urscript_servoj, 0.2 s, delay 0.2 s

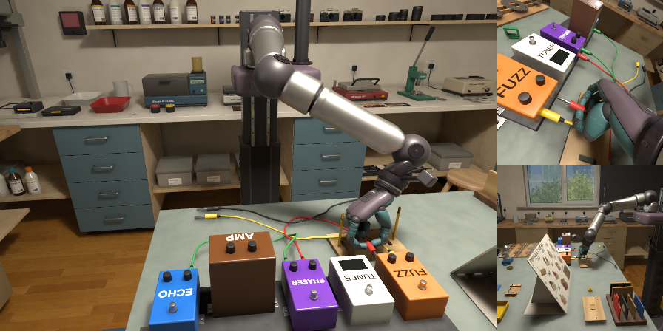R joints 4 105 69 63 60 -91 -16, 590 158 34, 27 7 -96, 0 -100 -7, 0, tips 18 35 106, 18 57 108, 7 45 63, -10 42 56, -22 42 51. Torso joints 906. Base. Camera 1133 -158 499, -91 8 -41, 10 100 -1
servoj([0.0779, 1.8321, 1.2049, 1.1069, 1.0462, -1.5797, -0.2822])
rq_move(254)
set_thumb([0.018, 0.035, 0.106])
set_index([0.018, 0.057, 0.108])
set_middle([0.007, 0.045, 0.063])
set_ring([-0.010, 0.042, 0.056])
set_little([-0.022, 0.042, 0.051])
set_torso([0.906])
set_base([0.000, 0.000, 0.0000])

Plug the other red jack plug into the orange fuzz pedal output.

servoj([0.1050, 1.8300, 1.2218, 1.1028, 1.0516, -1.5305, -0.3051])
rq_move(255)
set_thumb([0.021, 0.058, 0.090])
set_index([0.023, 0.034, 0.091])
set_ring([-0.011, 0.042, 0.057])
set_base([0.000, 0.000, -0.0001])
